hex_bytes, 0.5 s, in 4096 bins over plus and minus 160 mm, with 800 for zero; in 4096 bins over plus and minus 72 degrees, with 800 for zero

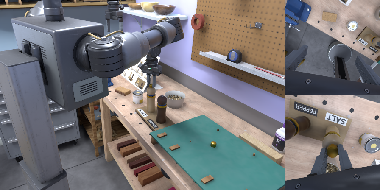R 55 523 1163, 0 100 0, -83 0 55, 25. L -170 257 1373, 0 100 0, 72 0 -69, 110. Base. Camera 725, 0 45 89, 100 -1 0

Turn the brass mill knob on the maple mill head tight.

807803803801801805AAA800800800800800800000800800800
